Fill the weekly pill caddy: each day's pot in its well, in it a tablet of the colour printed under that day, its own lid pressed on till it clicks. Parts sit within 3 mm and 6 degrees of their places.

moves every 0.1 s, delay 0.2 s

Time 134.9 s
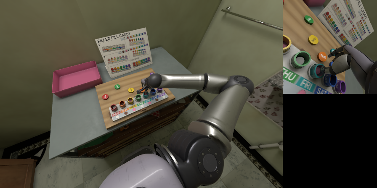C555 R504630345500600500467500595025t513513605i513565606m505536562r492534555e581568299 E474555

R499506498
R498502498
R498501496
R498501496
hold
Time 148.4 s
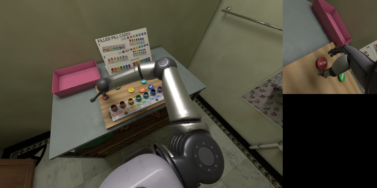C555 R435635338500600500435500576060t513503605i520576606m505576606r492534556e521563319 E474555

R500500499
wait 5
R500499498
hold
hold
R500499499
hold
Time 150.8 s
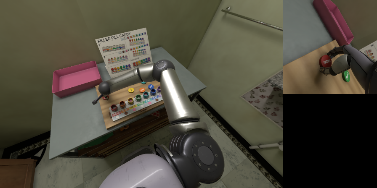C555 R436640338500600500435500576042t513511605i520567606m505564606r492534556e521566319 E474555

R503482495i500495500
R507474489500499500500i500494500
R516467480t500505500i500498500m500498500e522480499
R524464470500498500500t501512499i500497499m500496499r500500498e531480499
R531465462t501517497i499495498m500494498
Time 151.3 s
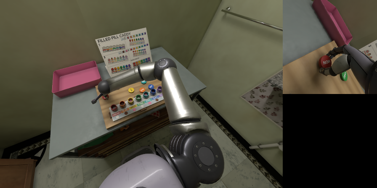C555 R437635336500600500435500576041t513509605i520561606m505564605r492534556e524562319 E474555

R535470457500498500500i499493498r500500497
R536478455500498500500t501515498i499490499m500493499
R535487457500498500500t501514498i499490499m500492499r500500498
R529499464r500500498
R521509473500499499500r500500498
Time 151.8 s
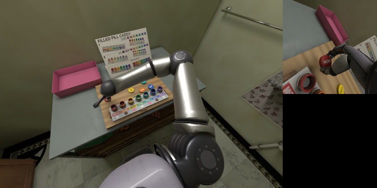C555 R449623322499600500433499574037t513513604i520563606m505562605r492534553e537555317 E474555

R512513483
R505513491t501515498r500500498
hold
hold
Rr500501498
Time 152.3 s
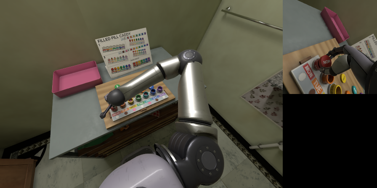C555 R456626313500600500432500574037t513512604i520562606m505562605r492534550e540555317 E474555

hold
hold
R499502501
R499504502i499492498r500501499
R499507502e501508502
R499508501
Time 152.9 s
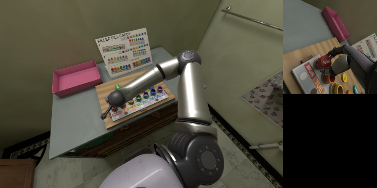C555 R456627314500600500432500574037t513512604i520562606m505562605r492535547e540556317 E474555

R500508500
R500506500
hold
hold
hold
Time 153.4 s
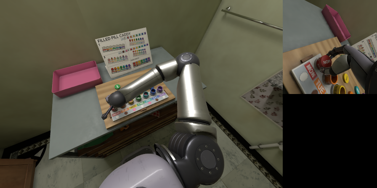C555 R456629314500600500432500574037t513512604i520562605m506561605r492536547e539558318 E474555

R499505499t502520496i499490498m499492497
R499508499t503532491i498484496m499486495r500500501
R500511499t504540486i497480494m499483493
R500512499
R500512500t504540485i497479493m500482493
R500511500i498479494r500500499
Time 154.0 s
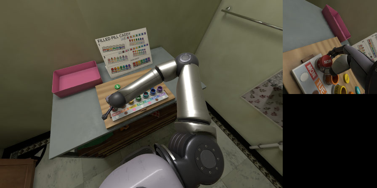C555 R455630314499600501432499573035t513513604i520561605m504560604r492536548e539559319 E474555

R500505500
R500499500
R500494500
R500492500
R500492500
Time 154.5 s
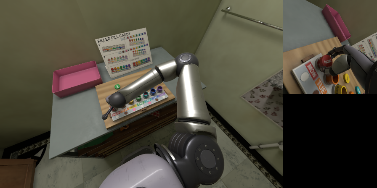C555 R456630314500600500432500574034t513514604i521561605m504560604r492536547e539558318 E474555

R500493499
hold
R499498499
hold
hold
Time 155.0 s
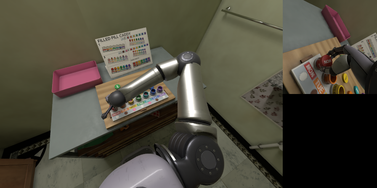C555 R456628314500600500432500574034t513514604i521561605m504561604r492536547e540557318 E474555

hold
R499502499
R498505499
R498507499
R499508499
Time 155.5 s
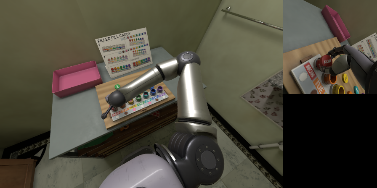C555 R456629314500600500432500574034t513514604i521561605m504561604r492536547e539557318 E474555

hold
hold
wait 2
Rt502521495i498489497m500490497
R499501499t500501500i500500501m500499500
Rt500499500i500502500m500501500
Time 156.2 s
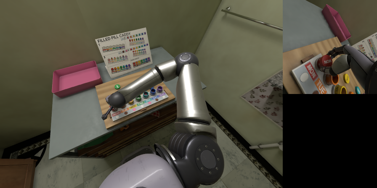C555 R455630314500600501432500574035t513513604i521561605m504561605r492536547e539558318 E474555

R499500499t500498500i500503500m500503500
Rt500497500i500503500m500504500
R500497499t500494499i500507499m500508500r500499502
R500492500t500489500i500512500m501513501r500499504
R502485501500501500500t500493500i499510500m501510501r500498505
R507478506500506500500r500499505
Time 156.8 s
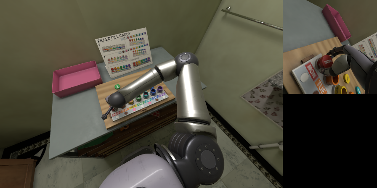C555 R456630314500600500432500574048t513507604i521568605m504568605r492535548e539557318 E474555

R514474511500511500500r500499505e517490495
R521474518500516500500t500501500e522491494
R527478523500520500500r500500502e525495494
R530483526500523500500
R532488527500524500500
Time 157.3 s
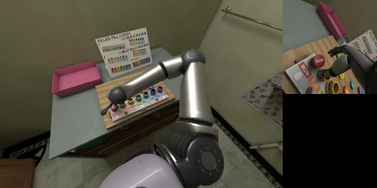C555 R460622318500600500441500581061t512502604i520576606m505576606r492533555e545554316 E474555

R532492527500524500500
R532495527500524499500
R532498527500525499500
R532500528500525499500
R531502527501525500500
